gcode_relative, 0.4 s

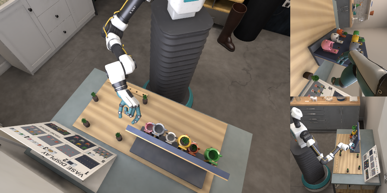R 523 -438 188, 58 -41 -71, 57 82 0, 52, tips 15 14 124, 24 80 125, 6 80 126, -10 40 66, -22 40 60. Base. Camera 843 -423 914, -49 11 -86, 23 97 -1

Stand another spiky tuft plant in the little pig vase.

G91 G1 X-3.3 Y-24.4 Z-55.5 A-1.6 B-3.0 C-4.0 S51.5
